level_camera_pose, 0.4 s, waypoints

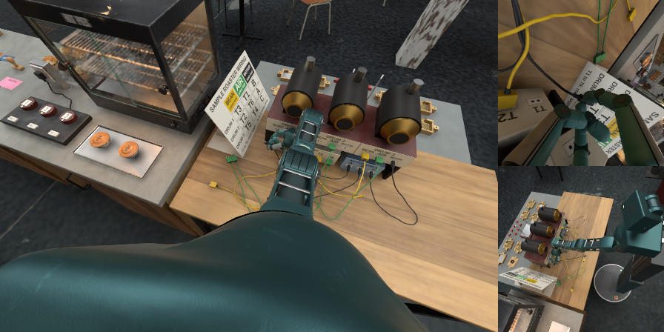R 97 732 521, -67 69 27, -64 -72 25, 20, tips 0 29 104, 12 7 149, -11 6 148. Base. Head 19 60. Camera 848, 0 87 50, 100 0 0
R524683380433569527436428525020t500500500i500500500m500500500 B500500500 E500500

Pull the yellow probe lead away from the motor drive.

R524682380433570526435428526006i486492490m514492490
